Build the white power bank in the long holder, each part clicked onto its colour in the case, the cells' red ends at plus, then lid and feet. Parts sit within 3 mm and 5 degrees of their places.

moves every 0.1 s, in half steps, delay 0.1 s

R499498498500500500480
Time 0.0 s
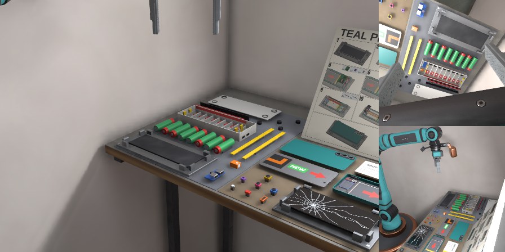C525 R499557484500600500400500509110

R500498507500510500500
R506498522500526500500
R514502547500556500500
R523510577500588500500
R530536601500612500500
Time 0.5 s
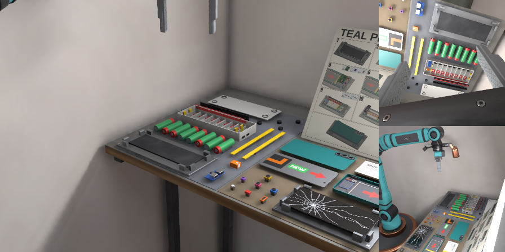C525 R501558488500600500404500527090

R535568614500626500500
R537598617500632500500
R537614617502634499500
R536620618502634499500
R536622618501634497500
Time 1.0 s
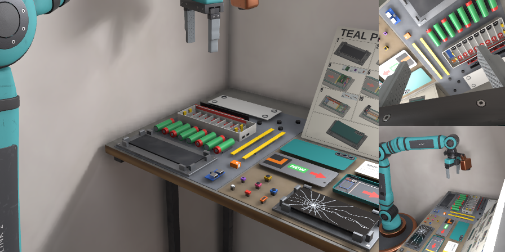C525 R508574511499600500460500592090

R536624618500634500500
R535624617500634500500
R532624604500620500500
R524624583500596500500
R517624555502564499500
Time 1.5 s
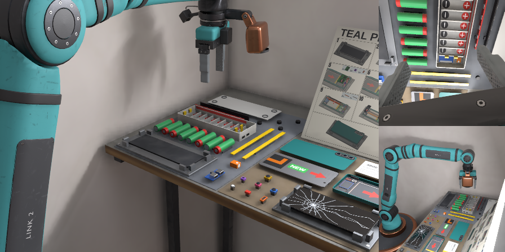C525 R516599535499600500548501588090

R507622528502534499500
R502608508
R500588500
R499558498
hold
